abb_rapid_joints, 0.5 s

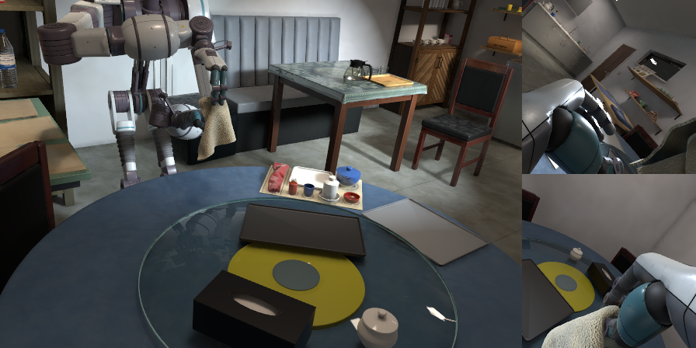R joints 107 29 -81 111 33 -96 85, 771 3 371, 29 -5 -95, 94 -18 30, 3, tips 20 50 152, 31 72 154, 6 73 154. L joints 41 10 -51 109 -72 -100 149, 679 53 237, 99 11 -8, 10 -99 -11, 36, tips 22 -30 153, 30 -86 154, 6 -87 155. Torso joints 483. Base. Camera 2048 -608 794, -76 48 -43, 49 86 9
T_ROB_R: MoveAbsJ [107.4,29.2,-81.4,111.1,33.1,-95.8,85.3], vmax, fine, tool0;
T_ROB_R: g_MoveTo 2.5;
T_ROB_R: Set_thumb [19.7,49.6,151.7];
T_ROB_R: Set_index [30.9,72.2,154.5];
T_ROB_R: Set_middle [6.1,72.9,154.4];
T_ROB_L: MoveAbsJ [41.0,9.6,-51.0,109.3,-72.2,-99.5,149.1], vmax, fine, tool0;
T_ROB_L: g_MoveTo 35.7;
T_ROB_L: Set_thumb [21.5,-30.3,153.1];
T_ROB_L: Set_index [30.1,-86.1,154.4];
T_ROB_L: Set_middle [5.9,-86.6,154.8];
Set_torso [482.6];
Set_base [0.0,0.0,0.0];

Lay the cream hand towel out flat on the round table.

T_ROB_R: g_MoveTo 0.0;
T_ROB_R: Set_thumb [23.6,68.0,144.9];
T_ROB_R: Set_index [29.6,57.2,148.6];
T_ROB_R: Set_middle [6.5,65.0,150.8];
T_ROB_L: MoveAbsJ [42.7,10.6,-52.7,103.5,-78.2,-98.6,153.2], vmax, fine, tool0;
T_ROB_L: g_MoveTo 36.0;
T_ROB_L: Set_thumb [21.6,-29.9,153.2];
T_ROB_L: Set_index [30.1,-85.7,154.9];
T_ROB_L: Set_middle [5.9,-86.5,154.8];
Set_base [0.1,0.2,0.0];
